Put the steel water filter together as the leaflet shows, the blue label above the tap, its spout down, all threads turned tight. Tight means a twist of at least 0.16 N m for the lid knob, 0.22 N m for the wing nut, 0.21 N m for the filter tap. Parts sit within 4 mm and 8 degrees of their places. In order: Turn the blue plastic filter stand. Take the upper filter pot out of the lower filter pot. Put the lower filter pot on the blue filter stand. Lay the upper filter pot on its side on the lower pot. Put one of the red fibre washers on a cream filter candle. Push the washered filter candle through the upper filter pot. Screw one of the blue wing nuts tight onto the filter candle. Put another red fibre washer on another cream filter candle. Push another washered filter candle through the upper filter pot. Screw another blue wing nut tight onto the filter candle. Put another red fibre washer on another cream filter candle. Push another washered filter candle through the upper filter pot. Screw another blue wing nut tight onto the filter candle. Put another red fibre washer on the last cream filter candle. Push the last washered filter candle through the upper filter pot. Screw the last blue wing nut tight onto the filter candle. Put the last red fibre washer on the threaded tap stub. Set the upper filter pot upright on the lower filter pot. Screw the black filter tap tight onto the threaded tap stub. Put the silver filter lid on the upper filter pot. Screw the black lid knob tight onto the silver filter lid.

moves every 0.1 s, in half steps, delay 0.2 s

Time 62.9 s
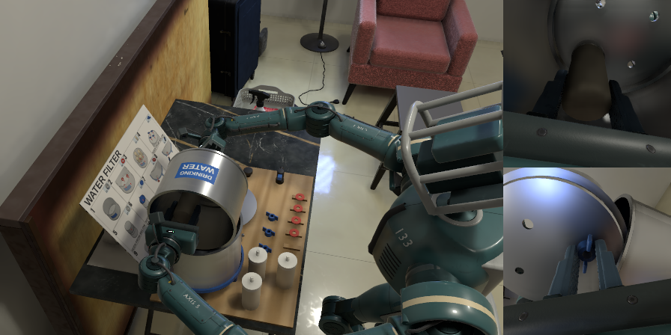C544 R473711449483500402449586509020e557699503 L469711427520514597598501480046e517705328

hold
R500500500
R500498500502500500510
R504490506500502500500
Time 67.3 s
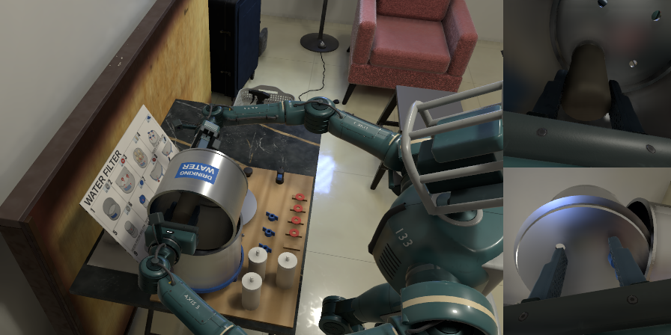C544 R471702450482499402462592507050e556695501 L468712427519515597598501481046e517704328

hold
hold
R514508497
R529516494500500502500e528496530
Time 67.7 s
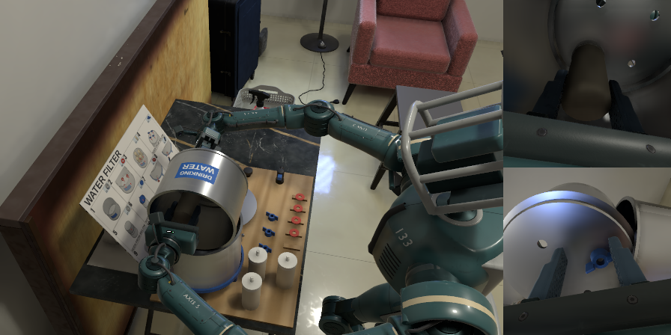C544 R471707450481500402460591507050e556697502 L469711427520515597598501480046e517704328

R537516491
R537512491502498502500
R535502493502498502500
R533490495
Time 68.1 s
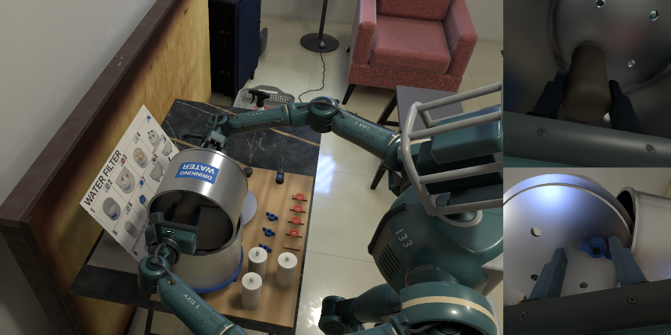C544 R475709449481499402459591507050e560697507 L469711427521515597598500479046e517705328

R527476494500500502500
R518470495500500504500
R508464497
R498464500
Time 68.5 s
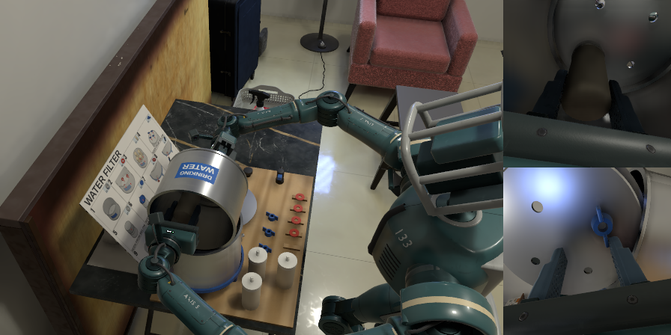C544 R482708448481500402458590508051e566696512 L469711427521514597598501479046e517705328

R484470503500500502500
R473476506500500504500 L502500500
R467482507
R465486507500500502500
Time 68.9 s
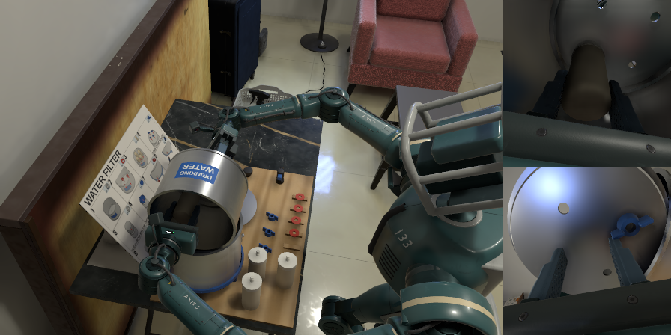C544 R482701447481500402457590508050e566693512 L468711427519514597598501480046e517705328

R465498505502500502500
R469512506502500504500
R476524504
R480530502
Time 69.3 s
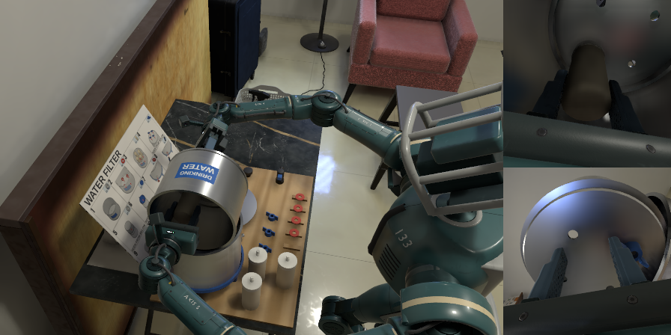C544 R475698449482500402455589508050e560693506 L469712427520514597598501480046e517705328

R492534501500500502500
R502536498
R516532497502502502500e513506519
R527526494502502502500e528500530
